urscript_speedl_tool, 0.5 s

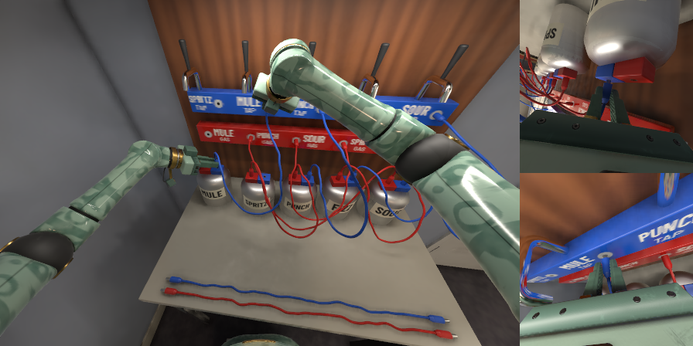R 27 220 519, -15 65 74, 93 34 -11, 15. L -170 416 488, 74 51 44, -51 0 86, 15. Base. Camera 615, 0 69 72, 100 0 0

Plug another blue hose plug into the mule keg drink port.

speedl(in_tool([0.020, 0.001, 0.022, 0.00, 0.03, 0.00]), a=5) # right
rq_move(255) # right
speedl(in_tool([0.030, 0.001, 0.019, 0.00, 0.00, 0.00]), a=5) # left
rq_move(255) # left
set_base([-0.001, 0.000, -0.001])
